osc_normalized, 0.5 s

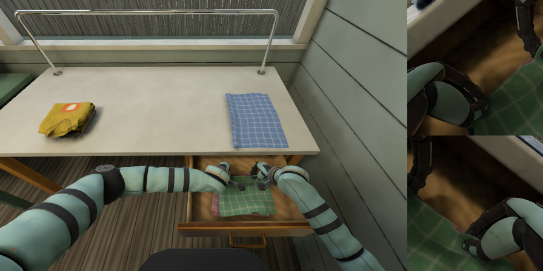R 446 -207 729, -1 24 -97, 100 6 1, 0, tips 13 35 103, 17 47 105, 4 48 105. L 446 -98 729, -2 -24 -97, -99 11 -1, 0, tips 15 -36 102, 18 -48 104, 3 -48 104. Base. Head 0 43. Camera 140 -1 1363, 64 0 -77, 0 -100 0

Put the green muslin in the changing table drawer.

[0.060, -0.002, 0.004, 0.011, -0.178, 0.002, 0.51, -0.011, -0.168, 0.042, 0.005, 0.124, 0.027, -0.001, 0.083, 0.015, 0.060, -0.004, 0.007, -0.024, -0.178, 0.000, 0.43, -0.014, 0.176, 0.051, 0.004, -0.118, 0.029, 0.000, -0.086, 0.019, 0.000, 0.000, 0.000, 0.000, 0.000]
